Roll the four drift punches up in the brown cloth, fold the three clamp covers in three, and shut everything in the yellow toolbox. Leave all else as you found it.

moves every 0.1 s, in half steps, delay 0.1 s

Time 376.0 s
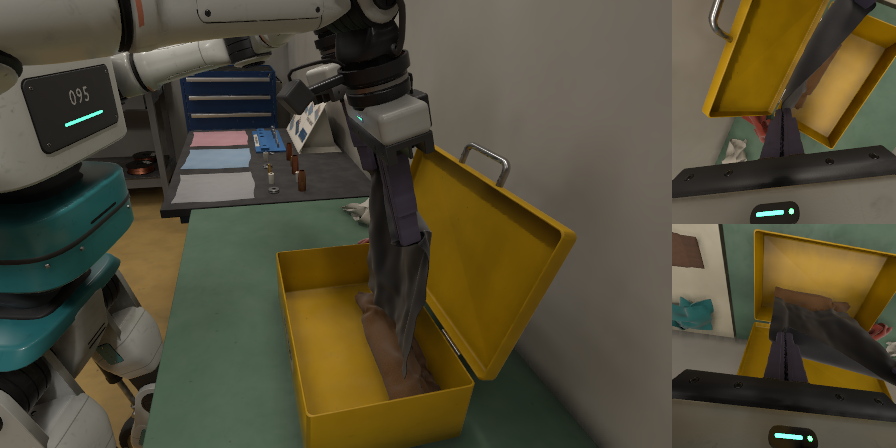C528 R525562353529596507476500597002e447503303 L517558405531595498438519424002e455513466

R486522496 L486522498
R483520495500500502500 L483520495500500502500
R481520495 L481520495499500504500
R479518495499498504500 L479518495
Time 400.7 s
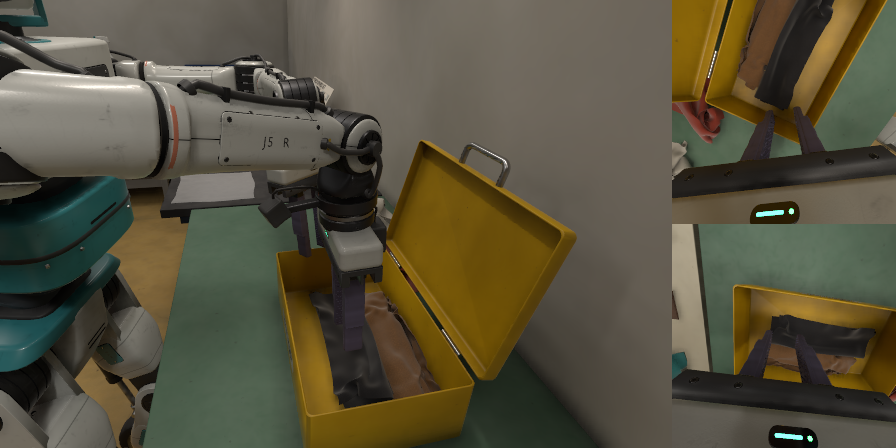C528 R508598350505600501475500597040e450516300 L493596404511599496433504426034e456533475

L502470537503476496500
L503472543501472494500
L504476549501472494500
L508484552499470494500
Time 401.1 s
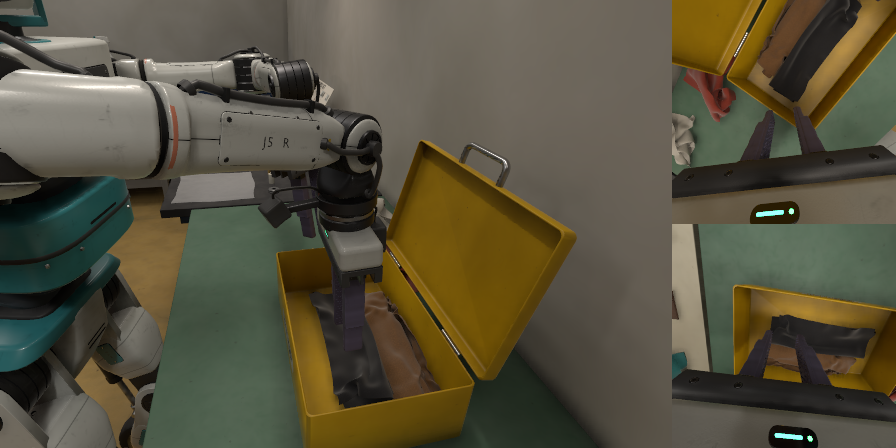C528 R508598350505600501475500597040e450516300 L494590413516599499449508415034e454529481

L510492550499470492500
L512498551499470492500e485492534
L514502551499470494500
L516502551497470493500
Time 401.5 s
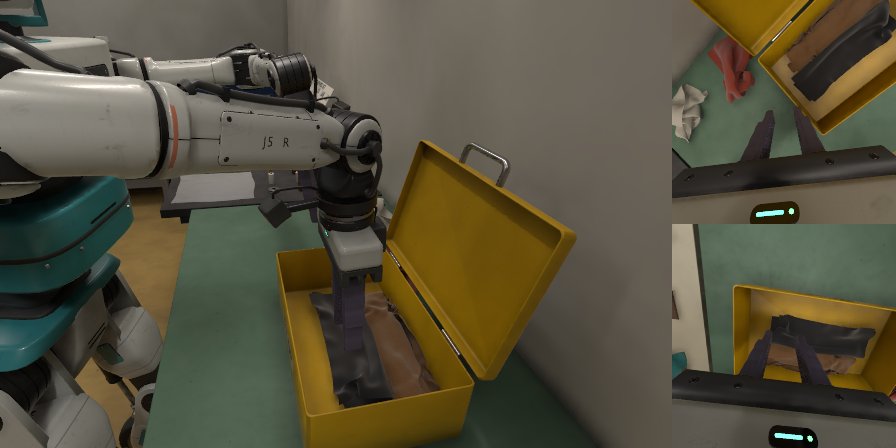C528 R508597350505600501475500597040e450516300 L496589424521598503471509405034e451528489

L518504551497470491500
L523504550497470491500
L525506550495470491500
L526510553495470491500
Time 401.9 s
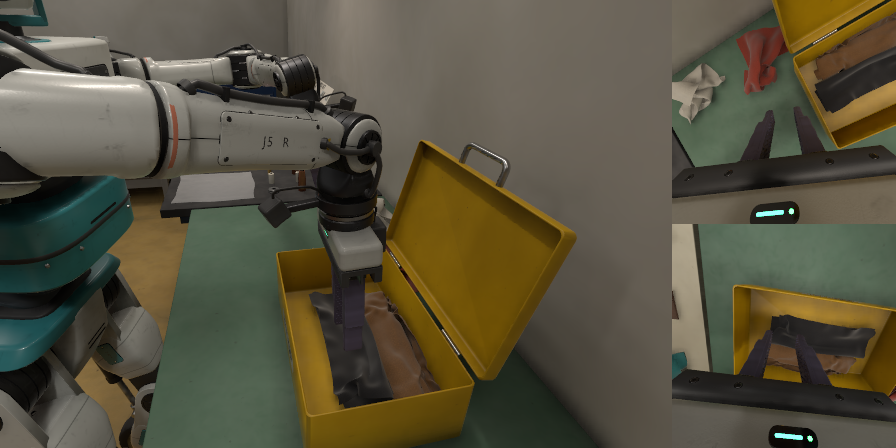C528 R508598350505600501475500597040e450516300 L501589435526596505494507400034e447529496

L526512553495470491500
L527512549495472491500
L524512542495476493500
L519512531495482493500
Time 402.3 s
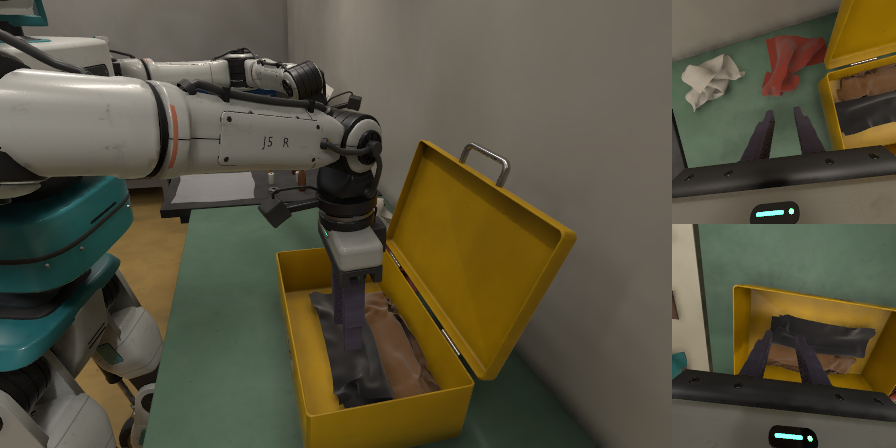C528 R508598350505600501475500597040e450516300 L507592447531595508517503401034e443531502

L515508523497488495500
L508504511498494498500
L503502505
hold
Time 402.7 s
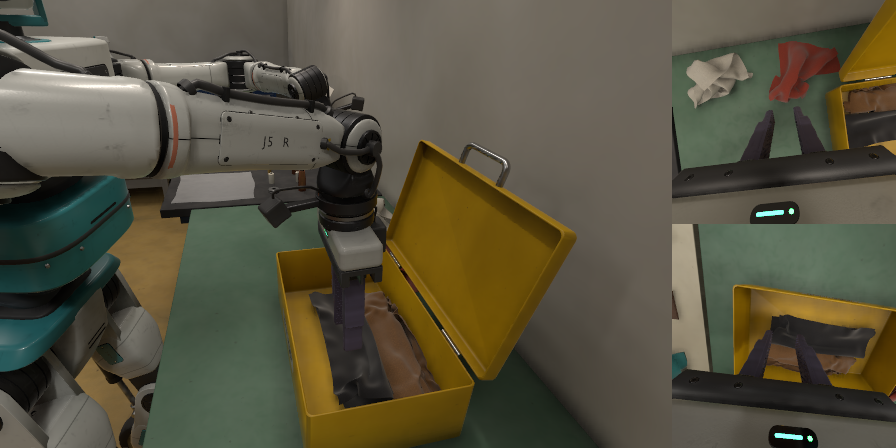C528 R508598350505600501476500597040e450516300 L510594451533594508525500403034e441533505

hold
L508508503502508502503
L516520504501516504507
L521532507501524506500
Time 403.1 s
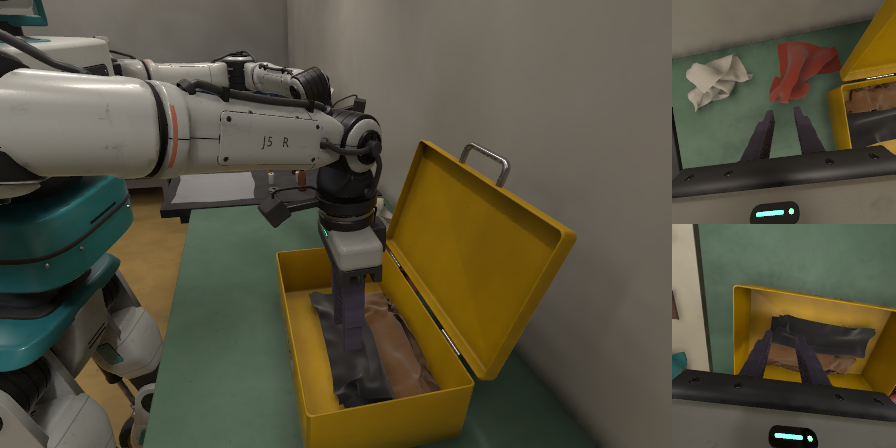C528 R508597350505600501475500597040e450516300 L511595451532594507520501402034e441533505

L526538512501530508507
L530544513499534508500
L531546511499536508503
L527544508499532506500e508510489
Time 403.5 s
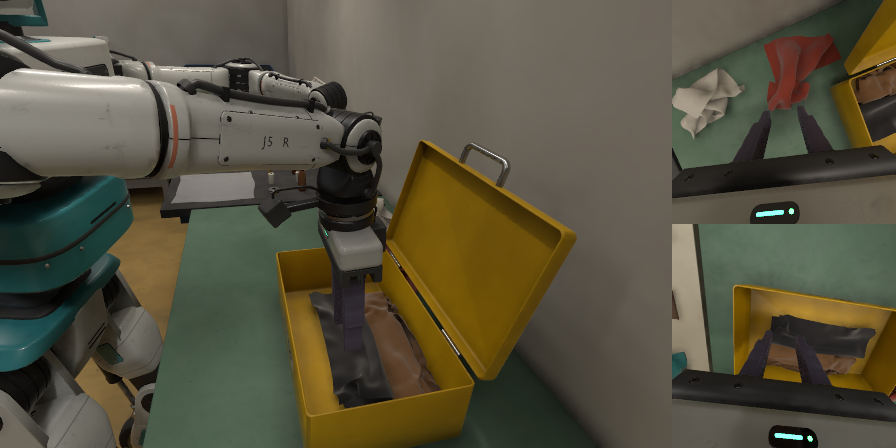C528 R508598350505600501475500597040e450516300 L517604454527596500497501400049e442537504

L525542508499528504500e510512485
L519540507499522504500
L514542504501516504500
L512538502502510502500
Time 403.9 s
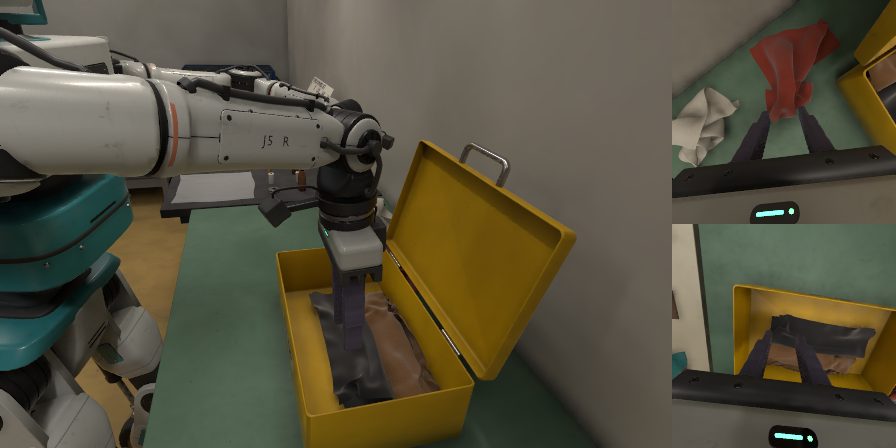C528 R508597350505600501475500597040e450515300 L522614455522597495477500403049e444540501

L510536500502508502500
L508534499502508500500
L508532499500506500500
L506528499500504502500
